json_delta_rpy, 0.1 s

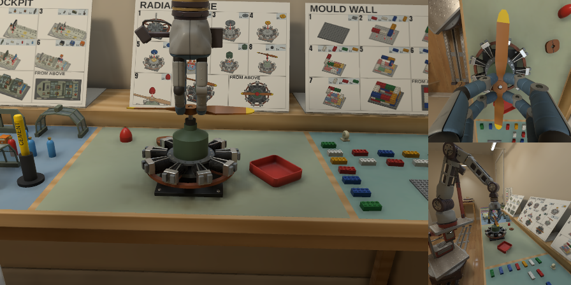R 727 207 153, 0 0 -100, 56 83 0, 7, tips 19 -9 146, 18 14 145, -18 12 145, -18 -12 144. Base. Camera 390 -319 355, 55 74 -40, 81 -59 2

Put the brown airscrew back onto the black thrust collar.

{"arm": {"grip": 0.00}}
